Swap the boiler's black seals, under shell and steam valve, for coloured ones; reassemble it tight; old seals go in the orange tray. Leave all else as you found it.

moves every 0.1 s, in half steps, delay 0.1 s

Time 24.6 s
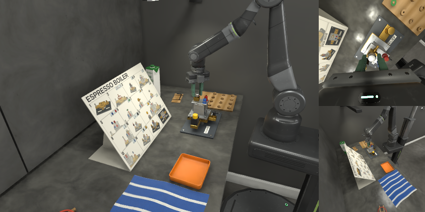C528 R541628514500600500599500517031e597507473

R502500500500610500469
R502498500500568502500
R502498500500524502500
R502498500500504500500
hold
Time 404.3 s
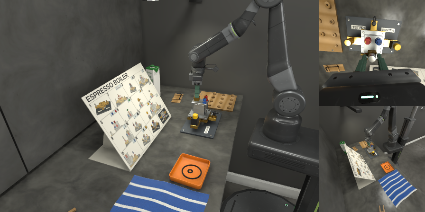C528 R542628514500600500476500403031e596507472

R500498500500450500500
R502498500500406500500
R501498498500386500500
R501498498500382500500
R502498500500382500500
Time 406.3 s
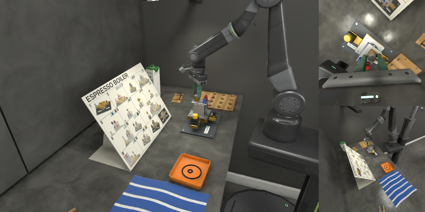C528 R542628514500600500458500591031e596507472

hold
hold
R501500498500500500500
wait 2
R501500498500548500500
R502500500500596500500
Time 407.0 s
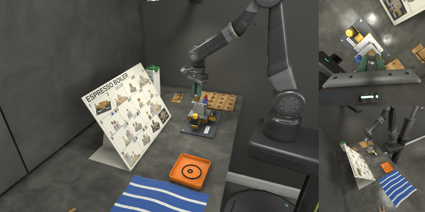C528 R542628514500600500448500585023e596507472

R502500500500616500500
R502500500500618500500
R502500500500620500500
R502500500500620500500
R502500500500618500500
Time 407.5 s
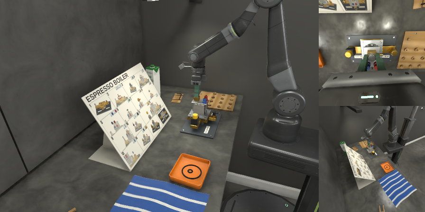C528 R542628514500600500543500590023e596508472

R502500500500618500500
R502500500500618500500
R502500500500618500500
R502500500500618500500
R502500500500620500500
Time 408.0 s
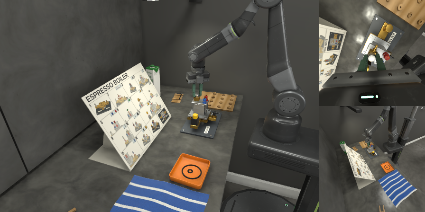C528 R541628514500600500600500504023e596508472

R502500500500620500500
R502500500500618500500
R504500499500618500500
R504500499500618500500
R504500499500618500500
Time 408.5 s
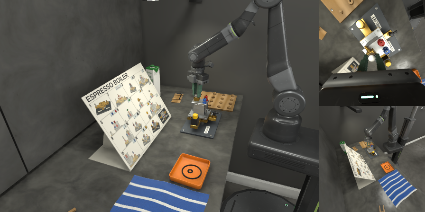C528 R541629514500600500549500413023e596508472

R504500499500610500500
R504500499500572500500
hold
hold
hold
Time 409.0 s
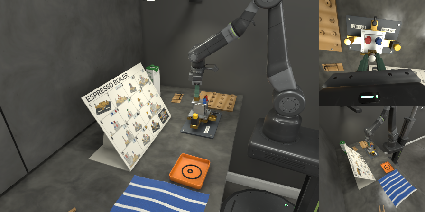C528 R541629514500600500478500402023e596508472

R504500499500504500527
hold
hold
hold
hold
hold
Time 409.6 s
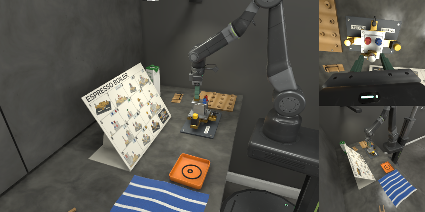C528 R542629514500600500477500403050e596508472

R501478498500496500500
R503444497500492500500
R519416492500468500500
R538408485500432500500
R549416480500414500500
R547432481500416500500
